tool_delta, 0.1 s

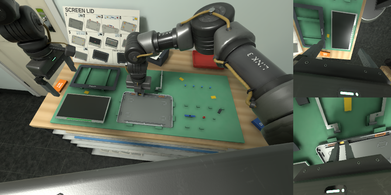R -35 593 396, 0 100 0, 99 0 -11, 18. L -301 393 323, 0 100 0, -22 0 -97, 110. Base. Head -7 58. Camera 627, 0 85 53, 100 0 0

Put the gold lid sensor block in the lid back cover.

R500500500500500500510 L500500500 B500500500 E501500
